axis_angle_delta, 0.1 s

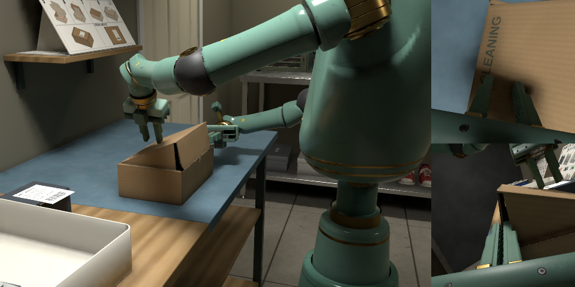R 428 -119 115, 3 100 8, 100 -3 -9, 4. L 550 15 144, 3 -41 -91, -100 3 -5, 29. Base. Camera 26 1142 487, 28 -92 -28, -96 -29 1

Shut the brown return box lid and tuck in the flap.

right position: 0.0 0.2 -0.4; rotation: -0.04 -1.00 0.01 2.1; gripper: 0.0
left position: -0.2 -0.1 -0.4; rotation: -0.24 -0.96 0.15 1.7; gripper: 3.0
base: 0.0 0.0 0.0
